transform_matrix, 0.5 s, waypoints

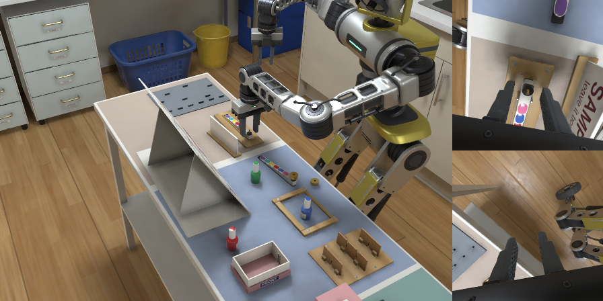R 269 -337 127, 0 0 -100, -95 31 0, 30. L 428 -50 36, 0 0 -100, 98 22 0, 38. Base. Camera 864 1187 950, -22 -76 -61, -96 28 -1
right matrix: -0.307 -0.952 -0.005 0.269 -0.952 0.307 -0.001 -0.337 0.002 0.004 -1.000 0.127; gripper: 0.030
left matrix: -0.216 0.976 0.002 0.428 0.976 0.216 -0.004 -0.050 -0.005 0.001 -1.000 0.036; gripper: 0.038
base: 0.000 0.000 0.000

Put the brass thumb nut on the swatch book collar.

right matrix: -0.307 -0.952 -0.005 0.269 -0.952 0.307 0.000 -0.337 0.002 0.005 -1.000 0.127
left matrix: -0.307 0.952 0.003 0.421 0.952 0.307 -0.004 -0.033 -0.005 0.001 -1.000 0.077
